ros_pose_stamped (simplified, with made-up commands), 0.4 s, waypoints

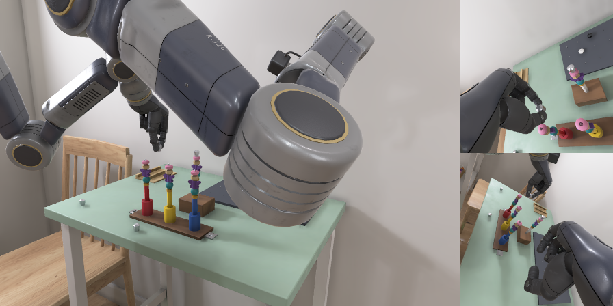R 359 -301 243, 6 16 -99, 34 92 17, 14, tips 17 27 106, 17 67 108, 6 44 74, -10 40 66, -21 39 59. L 408 -2 191, 4 1 -100, -95 -30 -4, 2, tips 15 -35 124, 16 -59 125, 6 -45 63, -10 -43 56, -22 -42 51. Base. Camera -215 -558 391, 84 47 -26, 49 -87 2
right_pose: {position: {x: 0.3588, y: -0.3011, z: 0.2425}, orientation: {x: 0.175, y: 0.981, z: 0.085, w: 0.017}}
right_gripper: {position: 0.0137}
right_thumb: {thumb_x: 0.0171, thumb_y: 0.0268, thumb_z: 0.1064}
right_index: {index_x: 0.0172, index_y: 0.0675, index_z: 0.1080}
right_middle: {middle_x: 0.0060, middle_y: 0.0435, middle_z: 0.0739}
right_ring: {ring_x: -0.0096, ring_y: 0.0403, ring_z: 0.0657}
right_little: {little_x: -0.0212, little_y: 0.0387, little_z: 0.0595}
left_pose: {position: {x: 0.4078, y: -0.0025, z: 0.1905}, orientation: {x: -0.805, y: 0.592, z: -0.012, w: 0.015}}
left_gripper: {position: 0.0023}
left_thumb: {thumb_x: 0.0154, thumb_y: -0.0348, thumb_z: 0.1241}
left_index: {index_x: 0.0163, index_y: -0.0590, index_z: 0.1254}
left_middle: {middle_x: 0.0064, middle_y: -0.0452, middle_z: 0.0627}
left_ring: {ring_x: -0.0101, ring_y: -0.0431, ring_z: 0.0557}
left_little: {little_x: -0.0220, little_y: -0.0420, little_z: 0.0510}
base: {forward: 0.0000, left: 0.0000, turn_left: 0.000}

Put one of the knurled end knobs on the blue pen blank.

right_pose: {position: {x: 0.3588, y: -0.3017, z: 0.2425}, orientation: {x: 0.175, y: 0.981, z: 0.085, w: 0.018}}
right_gripper: {position: 0.0139}
right_thumb: {thumb_x: 0.0171, thumb_y: 0.0269, thumb_z: 0.1063}
right_index: {index_x: 0.0172, index_y: 0.0673, index_z: 0.1079}
right_middle: {middle_x: 0.0058, middle_y: 0.0437, middle_z: 0.0737}
right_ring: {ring_x: -0.0097, ring_y: 0.0403, ring_z: 0.0652}
right_little: {little_x: -0.0210, little_y: 0.0386, little_z: 0.0595}
left_pose: {position: {x: 0.3910, y: -0.0817, z: 0.1923}, orientation: {x: -0.814, y: 0.581, z: -0.009, w: 0.016}}
left_gripper: {position: 0.0000}
left_thumb: {thumb_x: 0.0163, thumb_y: -0.0459, thumb_z: 0.1204}
left_index: {index_x: 0.0178, index_y: -0.0480, index_z: 0.1214}
left_middle: {middle_x: 0.0064, middle_y: -0.0452, middle_z: 0.0630}
left_ring: {ring_x: -0.0102, ring_y: -0.0434, ring_z: 0.0554}
left_little: {little_x: -0.0216, little_y: -0.0420, little_z: 0.0512}
base: {forward: 0.0000, left: 0.0001, turn_left: 0.000}
